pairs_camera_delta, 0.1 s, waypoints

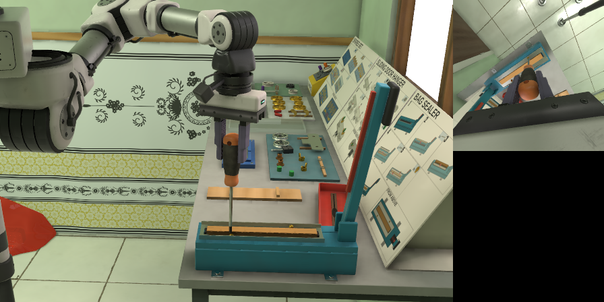R 9 6 1001, -2 94 35, -92 -16 37, 32. Base. Camera 1423, 1 -93 -36

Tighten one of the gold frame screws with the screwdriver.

position x=+1 y=+0 z=+0 rotation rx=+0.7 ry=-29.4 rz=-11.3 grip=-9 | base forward=+0 left=+0 turn_left=+0.0
